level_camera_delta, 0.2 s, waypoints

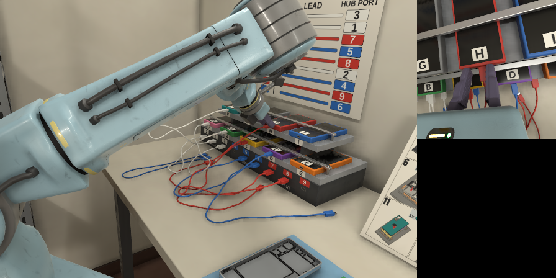R 179 242 810, 62 67 40, 54 0 -84, 24. Base. Camera 1213, 1 34 94, 100 -3 0

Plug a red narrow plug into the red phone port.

R491491495 B500500500
